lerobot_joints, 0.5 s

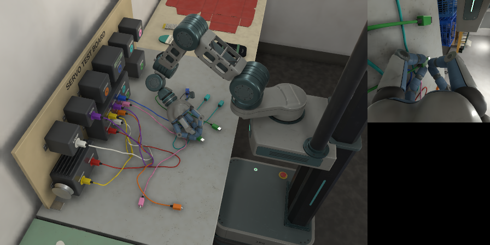R joints -24 38 53 108 -42 72 -87, 370 139 850, -75 39 -53, 0 80 60, 13, tips 0 -22 154, 10 0 150, 0 10 150, -19 0 154. Torso joints 590. Base. Camera 223 992 1932, 15 -63 -76, -97 -24 1
{"j1.pos": -24.4, "j2.pos": 37.8, "j3.pos": 53.1, "j4.pos": 107.8, "j5.pos": -41.9, "j6.pos": 71.7, "j7.pos": -86.6, "grip.pos": 8, "thumb_x.pos": 0.0, "thumb_y.pos": -21.7, "thumb_z.pos": 154.4, "index_x.pos": 9.9, "index_y.pos": 0.0, "index_z.pos": 149.8, "middle_x.pos": 0.0, "middle_y.pos": 9.9, "middle_z.pos": 149.8, "ring_x.pos": -18.8, "ring_y.pos": 0.0, "ring_z.pos": 153.9, "t1.pos": 589.9, "forward.pos": 0.0, "left.pos": 0.0, "turn_left.pos": 0.0}

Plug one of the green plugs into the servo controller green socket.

{"j1.pos": -22.8, "j2.pos": 37.9, "j3.pos": 48.0, "j4.pos": 107.1, "j5.pos": -54.5, "j6.pos": 76.8, "j7.pos": -74.2, "grip.pos": 0, "thumb_x.pos": 0.0, "thumb_y.pos": -6.7, "thumb_z.pos": 147.5, "index_x.pos": -1.3, "index_y.pos": 0.0, "index_z.pos": 143.0, "middle_x.pos": 0.0, "middle_y.pos": -2.2, "middle_z.pos": 142.9, "ring_x.pos": 3.3, "ring_y.pos": 0.0, "ring_z.pos": 141.0, "t1.pos": 589.9, "forward.pos": 0.0, "left.pos": 0.0, "turn_left.pos": 0.0}
